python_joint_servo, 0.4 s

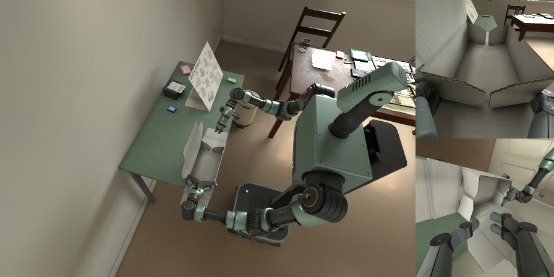R joints 4 27 108 77 -83 -87, 482 -171 954, 24 78 -58, -31 63 72, 18, tips 0 -18 145, 12 17 147, -12 17 146. L joints 17 8 67 70 -91 -7, 503 97 828, -1 -88 -47, -100 2 -1, 126, tips 0 89 136, 12 -82 140, -12 -80 141. Torso joints 741. Base. Camera 408 497 1906, 10 -53 -84, -96 -26 5
right.servo_j([0.074, 0.472, 1.884, 1.337, -1.442, -1.522])
right.gripper.move(0.018)
right.move_thumb(0.000, -0.018, 0.145)
right.move_index(0.012, 0.017, 0.147)
right.move_middle(-0.012, 0.017, 0.146)
left.servo_j([0.304, 0.143, 1.173, 1.216, -1.589, -0.123])
left.gripper.move(0.126)
left.move_thumb(0.000, 0.089, 0.136)
left.move_index(0.012, -0.082, 0.140)
left.move_middle(-0.012, -0.080, 0.141)
torso.move(0.741)
base.move(0.000, 0.000, 0.000)

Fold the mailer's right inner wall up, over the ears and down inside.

right.servo_j([-0.059, 0.725, 1.762, 1.679, -1.427, -1.630])
right.gripper.move(0.019)
right.move_thumb(0.000, -0.018, 0.146)
right.move_middle(-0.012, 0.017, 0.147)
left.servo_j([0.198, 0.154, 1.295, 1.226, -1.603, -0.103])
left.move_thumb(0.000, 0.072, 0.144)
left.move_index(0.012, -0.067, 0.146)
left.move_middle(-0.012, -0.059, 0.148)
